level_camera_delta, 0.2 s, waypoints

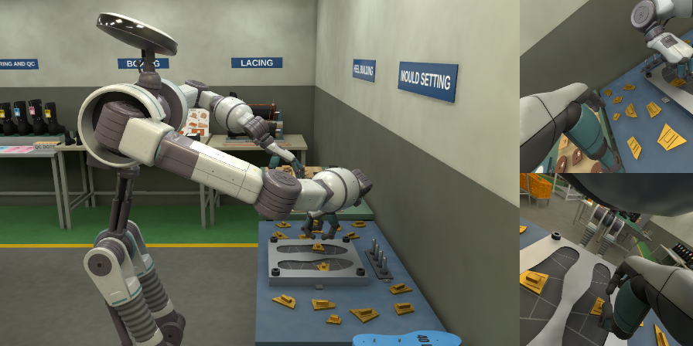R 211 661 1497, -8 100 1, -99 -8 15, 8, tips 24 38 133, 27 77 135, 9 55 84. L 99 520 1790, 0 100 0, -100 0 0, 119, tips 21 14 152, 30 -130 154, 6 -130 154. Base. Camera 1547, 0 26 97, 100 1 0

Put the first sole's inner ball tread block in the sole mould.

R495468460500523500499t500501501i500500500m500500507 L500500499500500500500 B500500500
